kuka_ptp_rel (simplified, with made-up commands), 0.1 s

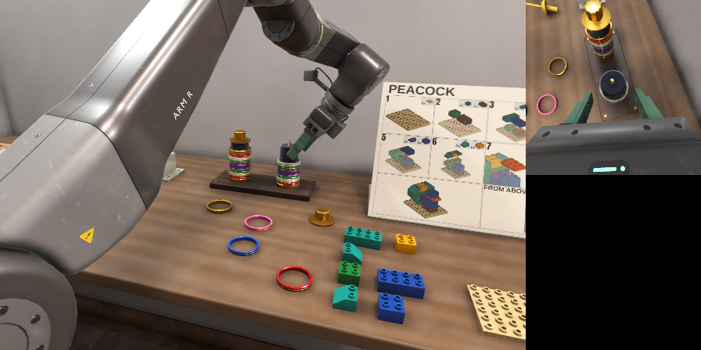R joints 16 59 39 35 87 81, 729 -115 111, 10 57 -82, 98 -19 -1, 69. Torso joints 371. Base. Camera -57 -248 344, 90 25 -35, 28 -96 2

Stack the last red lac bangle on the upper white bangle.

PTP_REL {A1 0.89, A2 -2.64, A3 4.11, A4 -0.07, A5 -0.71, A6 -1.57}
GRIP(75.6)
